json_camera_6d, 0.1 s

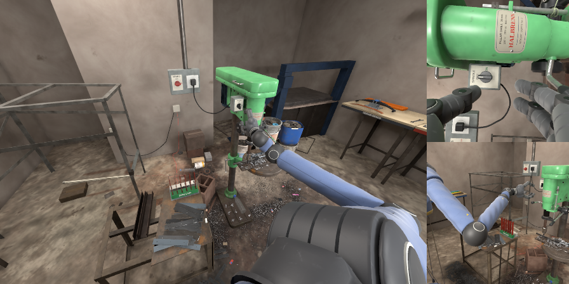R 196 -148 997, -11 -52 85, 0 85 52, 50, tips 0 -37 177, 15 35 178, -15 36 178. Base. Head -45 32. Camera 1084, 0 -85 -53
{"arm": {"position": [0.196, -0.148, 0.997], "rotation": [0.994, -0.057, 0.092, 0.000, 0.853, 0.523], "gripper": 0.050, "thumb": [0.000, -0.037, 0.177], "index": [0.015, 0.035, 0.178], "middle": [-0.015, 0.036, 0.178]}, "base": [0.000, 0.000, 0.000], "head": [-0.786, 0.558]}

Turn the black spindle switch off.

{"arm": {"position": [0.213, -0.127, 0.959], "rotation": [0.994, -0.056, 0.090, 0.001, 0.851, 0.525], "gripper": 0.060, "thumb": [0.000, -0.042, 0.177], "index": [0.015, 0.041, 0.178], "middle": [-0.015, 0.040, 0.178]}, "base": [0.000, 0.000, 0.000], "head": [-0.784, 0.557]}
